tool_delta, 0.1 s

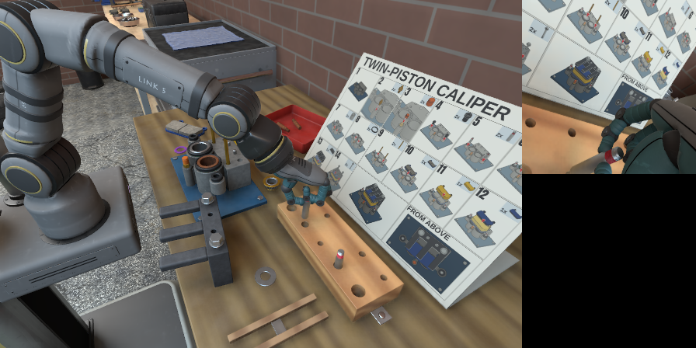R 74 369 376, 5 100 -1, 98 -6 -18, 1, tips 14 28 90, 20 46 92, 5 37 54. Base. Camera 457, -2 62 79, 100 3 0

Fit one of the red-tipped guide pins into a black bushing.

R519476480500500493499t502509496i497491494m500501499 B500500500
